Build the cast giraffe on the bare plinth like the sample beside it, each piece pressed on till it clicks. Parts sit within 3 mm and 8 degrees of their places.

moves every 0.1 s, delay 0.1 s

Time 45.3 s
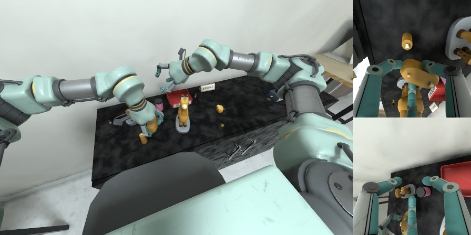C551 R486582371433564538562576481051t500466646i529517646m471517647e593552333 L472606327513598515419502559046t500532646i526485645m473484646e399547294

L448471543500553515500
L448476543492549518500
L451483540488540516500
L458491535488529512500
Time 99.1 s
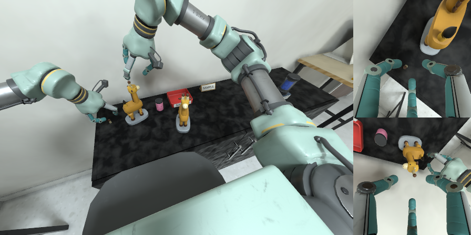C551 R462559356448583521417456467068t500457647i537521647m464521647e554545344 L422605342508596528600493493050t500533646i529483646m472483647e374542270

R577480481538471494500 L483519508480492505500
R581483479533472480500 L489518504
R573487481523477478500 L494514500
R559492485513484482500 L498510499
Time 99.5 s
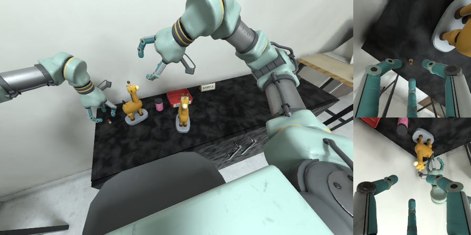C551 R482553352435569533434471431069t500457647i537521647m463521647e579548339 L416611344501600501600499505050t500533646i529483646m472483647e383540281

R539495490506491489500 L499506499
L500503500
hold
hold
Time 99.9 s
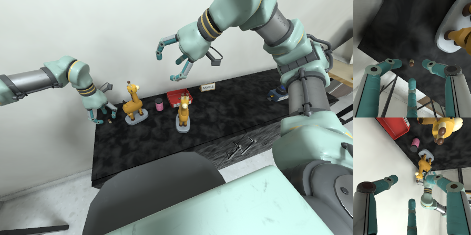C551 R497552349442574533441489420069t500457647i537521647m463521647e591543334 L415614345500600500600500505050t500533646i529483646m472483647e384542282

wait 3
L500499499
R499498499
hold
hold
R499499499
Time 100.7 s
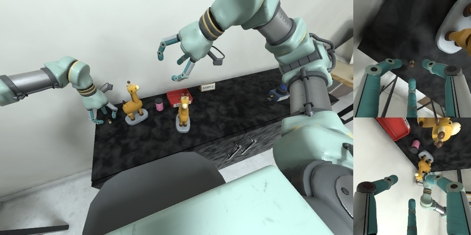C551 R498552349443575533441490420069t500457647i537521647m463521647e592543334 L416614345500600500600500506050t500533646i529483646m472483647e384542282

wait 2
L500506499t500493500i494503500m507504500
L499513498500501500500t500488500i490506500m511506500
L499519498t500488500m511506500
L499520498t500495500i492505500m505503500
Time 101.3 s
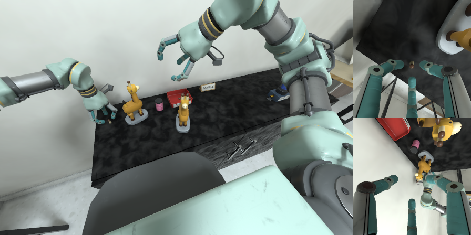C551 R497552349443575533441490420069t500457647i537521647m463521647e591543334 L416616345500600500600500505036t500525647i523486646m478487647e384543282

L499517498t500496500i496502500m503502500
L500512499t500498500i499501500m503502499
L500507499t500495498i495503498m507504497
Lt500499499i498501499m503502499
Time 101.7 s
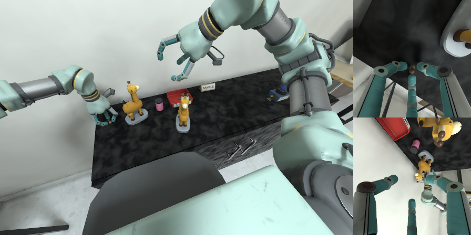C551 R497552349443575533441490420069t500457647i537521647m463521647e591543334 L415621345500600500600500505024t500520647i518490646m483490647e384546283

Lt500500501i499500500m499500500
Lt500501501
Lt500501501
Lm499499501
Lt500496500i498502501m503501501
L500499498t500495500i497502501
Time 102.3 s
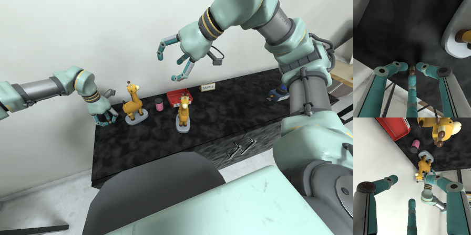C551 R497552349443575533441490420069t500457647i537521647m463521647e591543334 L415622345500600500600500505023t500519647i517490646m483491646e384547283

Lt500495500i496502500m504502500
Lt500495500i495503500m505503500
Lt500498499i496502498m504502498
Lt500494497i493504496m508505496
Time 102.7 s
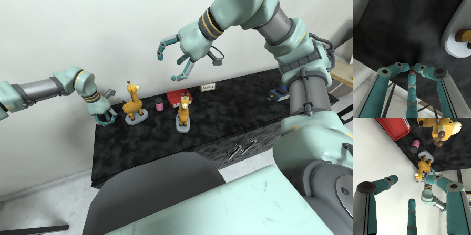C551 R497552349443575533441490420069t500457647i537521647m463521647e591543334 L415622345500600500600500505012t500513647i512493647m488493647e384547283

Lt500499499i498501499m502501499
Lt500496499i496503498m505503498
Lt500493498i492505497m508505496
Lt500493497i491505495m509505495
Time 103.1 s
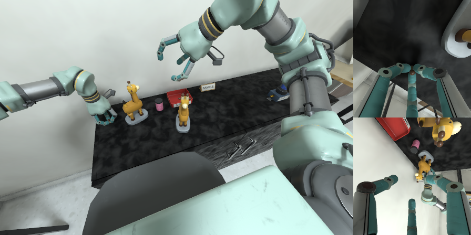C551 R497552349443575533441490420069t500457647i537521647m463521647e591543334 L415622345500600500600500505007t500512646i510494645m490494646e384547283

Li492504496
Lm508504496
Lt500495497i493504496m507504496
L500497499
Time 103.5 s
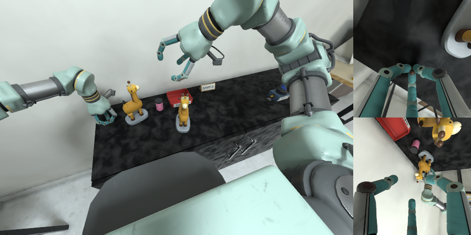C551 R497552349443575533441490420069t500457647i537521647m463521647e591543334 L415622345500600500600500505006t500511646i510494645m491494646e384547283

L501487499500499500500
L501473499500498500500
L504452499500494500500
L506435500500488500500i492504496m508505496
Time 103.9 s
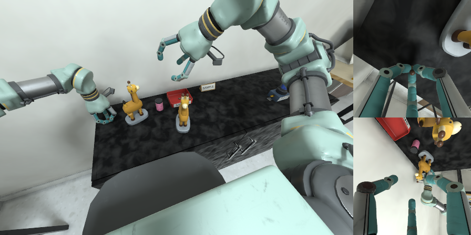C551 R497552349443575533441490420069t500457647i537521647m463521647e591543334 L416618345500600500600500506006t500511646i510494645m491494646e384545283

L512421502500479500500
L519415503500469500500
L528414506500460500500
L536417508500453500500
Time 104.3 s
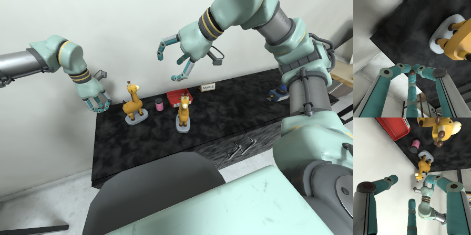C551 R497552349443575533441490420069t500457647i537521647m463521647e591543334 L419597346500600500596500527006t500511646i509494645m491495646e386534282

L546423510500448500500
L555430513501446500500
L565442515501448500500
L571455516501453500500
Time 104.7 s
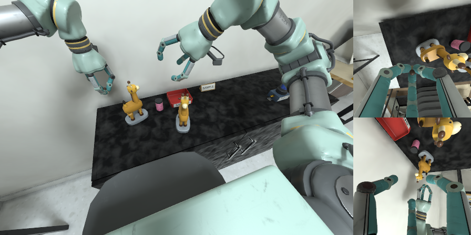C551 R497552349443575533441490420069t500457647i537521647m463521647e591543334 L432574349500600501571500571006t500511646i509494645m491495646e396521286

L566474515500465500500
L555492512500476500500
L535505507
L518512503
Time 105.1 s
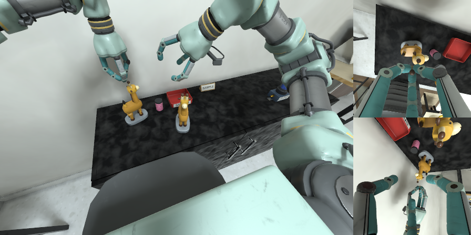C551 R497552349443575533441490420069t500457647i537521647m463521647e591543334 L451566354499600500540500592006t500511646i509494645m491495646e412515293

L506512501
L501509499
hold
L500502498
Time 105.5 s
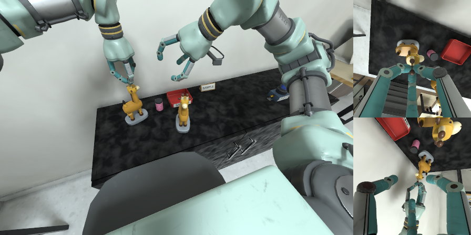C551 R497552349443575533441490420069t500457647i537521647m463521647e591542334 L454570355499600501537500593006t500511646i509494645m491495646e415517295

hold
hold
hold
hold
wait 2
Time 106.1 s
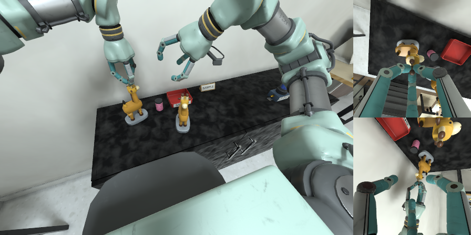C551 R497552349443575533441490420069t500457647i537521647m463521647e591543334 L454570355499600501537500593006t500511646i509494645m491495646e415518296

L499499498
Li493505496m509504495
hold
hold
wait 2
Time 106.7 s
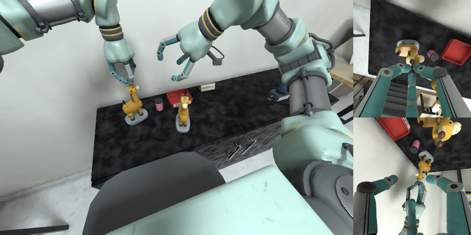C551 R497552349443575533441490420069t500457647i537521647m463521647e591543334 L454570354499600501537500593006t500511646i510495645m491495646e415518295

hold
L500500498
hold
L500502498
L500504498
L499506498
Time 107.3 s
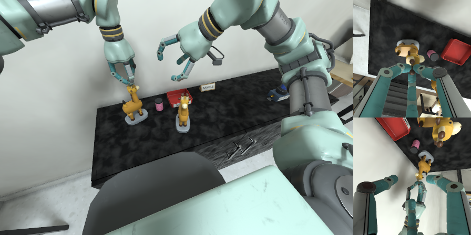C551 R497552349443575533441490420069t500457647i537521647m463521647e591543334 L454571354499600501538500593006t500511646i510495645m491494646e415518295

L499507498
L499507498i492503496
L499507498
L500507498
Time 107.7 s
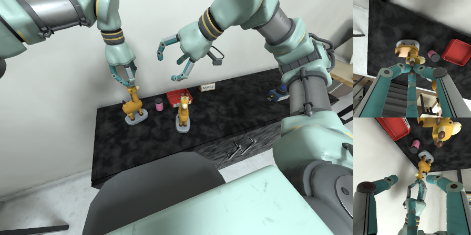C551 R497552349443575533441490420069t500457647i537521647m463521647e591543334 L454573354499600501537500593006t500511646i510495645m491494646e414519296

L500507498
L500507498
L499507499
L499509499
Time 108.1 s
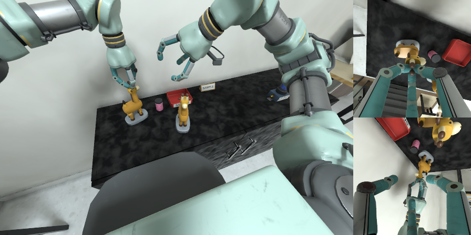C551 R497552349443575533441490420069t500457647i537521647m463521647e591543334 L454575354499600501538499593006t500511645i510495645m491495645e413521296

L499510499m507505496
L499511499
L499513499
L499515499
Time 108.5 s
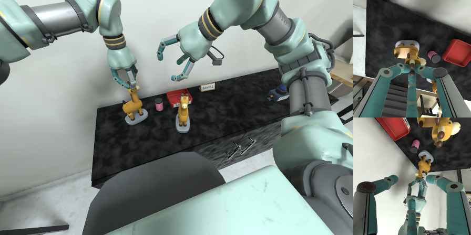C551 R497552349442575533441490420069t500457647i537521647m463521647e591543334 L454576355499600502538499593005t500511645i509495645m491495645e413521297

L499500499500500500500
hold
hold
hold
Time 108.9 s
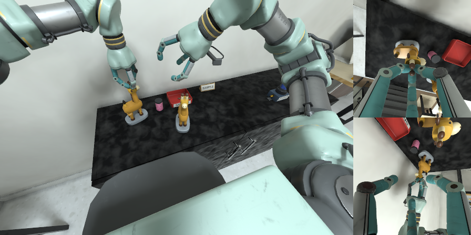C551 R497552349443575533441490420069t500457647i537521647m463521647e591543334 L454576355500600502538498593006t500511645i509494645m491495645e413521297

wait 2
L499501498t500494498i493505496
L499499498t500497499i496502498m504502498
L500498498t500500499i500499500m499500500
L500497499t500502500i501499500m499499500
L500494498t500503500i502498500m498499500
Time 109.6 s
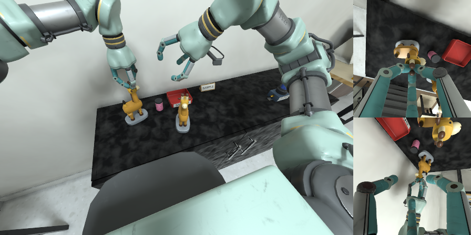C551 R497552349443575533441490420069t500457647i537521647m463521647e591543334 L454575354500600502538499593007t500512646i510494645m490494645e413521296

L500483497501500499500t500504500i503498500m497498500
L501471495504500498500t500509500i509495500m491495500
L503463488514500495500t500517501i516492501m484491501
L505461481525500491500t500524501i522488501m478488501
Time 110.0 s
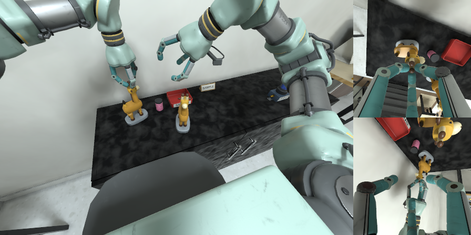C551 R497552349443575533441490420069t500457647i537521647m463521647e591543333 L454572354500600502538498593016t500516645i513492645m487492645e413519295

L506464475535500487500t500521501i519489501m480489501
L508467471542500484500
L510471469544500482500t500506500
L512473468543501482500
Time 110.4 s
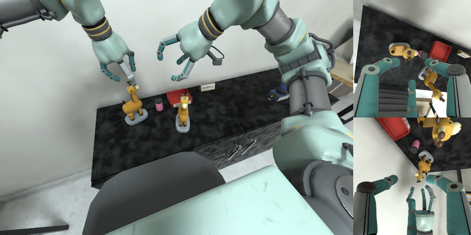C551 R497552349442575533441490420069t500457647i537521647m463521647e591543334 L456562350510595531536468588064t500541647i535480647m465480647e398518286

L513475468536501485500
L512478471527501489500
L509484479516501493500
L505491487
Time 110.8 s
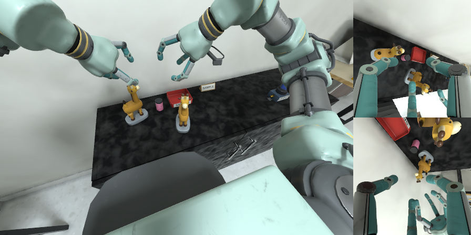C551 R497552349443575533441490420069t500457647i537521647m463521647e591543334 L460554342523572565528431567069t500543647i537479647m463479647e384525277

hold
hold
hold
hold
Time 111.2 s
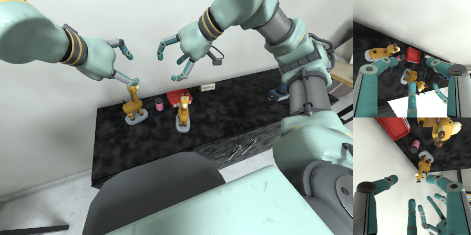C551 R497552349443575533441490420069t500457647i537521647m463521647e591543334 L461552340526567569526426562069t500543647i537479647m463479647e382526275

hold
hold
L500499499
hold
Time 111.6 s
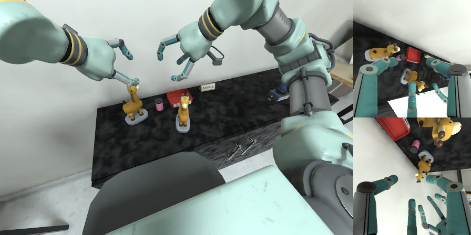C551 R497552349443575533441490420069t500457647i537521647m463521647e591543334 L461552339526567569526426562069t500543647i537479647m463479647e382526275

hold
hold
hold
hold
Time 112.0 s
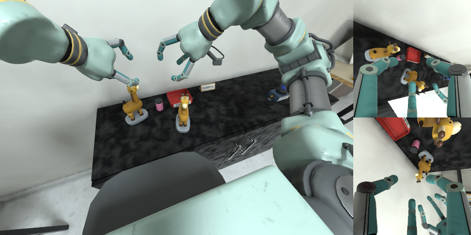C551 R497552349443575533441490420069t500457647i537521647m463521647e591543334 L461552340526567569526426562069t500543647i537479647m463479647e382526275

done
